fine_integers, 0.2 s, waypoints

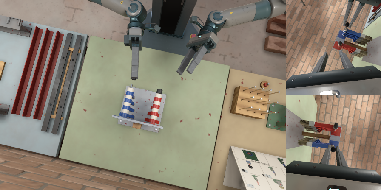R 429 -90 245, 98 19 1, -1 0 100, 21. L 370 96 254, 92 -33 18, 0 -50 -87, 50. Base. Camera 594 -15 1166, -10 -3 -99, -22 98 -1
42921,-9021,24525,11026,13491,13498,2113,37014,9564,25427,-12944,11230,-19258,4972,0,0,0

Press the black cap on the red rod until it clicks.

43117,-9038,24544,11020,13502,13481,0,37008,9509,25392,-12937,11230,-19258,4972,1,-1,0
